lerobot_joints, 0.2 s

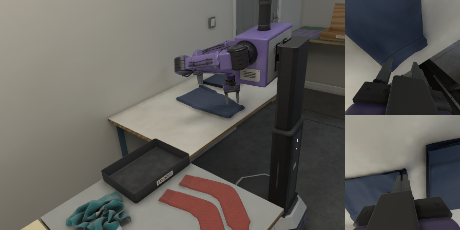R joints 72 24 88 44 -72 -86 55, 637 -258 53, 0 -4 -100, -13 -99 4, 4. L joints 82 17 64 126 -92 -81 85, 238 -12 85, -2 -8 -100, -80 -59 6, 54. Torso joints 840. Base. Camera -568 1488 900, 58 -67 -46, -78 -61 -10
{"right_j1.pos": 71.8, "right_j2.pos": 24.2, "right_j3.pos": 88.4, "right_j4.pos": 44.5, "right_j5.pos": -72.1, "right_j6.pos": -86.5, "right_j7.pos": 54.6, "right_grip.pos": 4, "left_j1.pos": 81.9, "left_j2.pos": 16.8, "left_j3.pos": 64.4, "left_j4.pos": 126.3, "left_j5.pos": -91.9, "left_j6.pos": -80.5, "left_j7.pos": 84.6, "left_grip.pos": 57, "t1.pos": 840.1, "forward.pos": 0.0, "left.pos": 0.0, "turn_left.pos": 0.0}

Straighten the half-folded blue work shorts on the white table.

{"right_j1.pos": 71.1, "right_j2.pos": 24.3, "right_j3.pos": 88.8, "right_j4.pos": 43.7, "right_j5.pos": -71.9, "right_j6.pos": -85.2, "right_j7.pos": 53.1, "right_grip.pos": 7, "left_j1.pos": 83.2, "left_j2.pos": 19.9, "left_j3.pos": 63.9, "left_j4.pos": 128.7, "left_j5.pos": -91.3, "left_j6.pos": -81.6, "left_j7.pos": 71.9, "left_grip.pos": 57, "t1.pos": 840.1, "forward.pos": 0.0, "left.pos": 0.0, "turn_left.pos": 0.0}
